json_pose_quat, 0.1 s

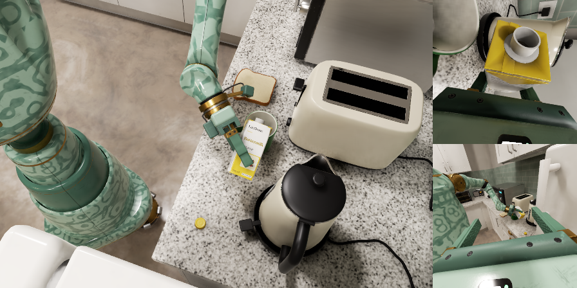R 440 -38 416, -29 96 -7, 95 29 9, 110. L 409 465 119, 90 10 -42, 43 -17 89, 56. Camera 660 262 816, -40 21 -89, 44 90 1
{"right": {"position": [0.440, -0.038, 0.416], "rotation": [0.529, -0.410, -0.606, -0.431], "gripper": 0.110}, "left": {"position": [0.409, 0.465, 0.119], "rotation": [0.317, 0.626, 0.563, 0.437], "gripper": 0.056}}

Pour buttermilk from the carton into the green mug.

{"right": {"position": [0.440, -0.038, 0.417]}, "left": {"position": [0.407, 0.467, 0.127], "rotation": [0.368, 0.587, 0.584, 0.424], "gripper": 0.051}}
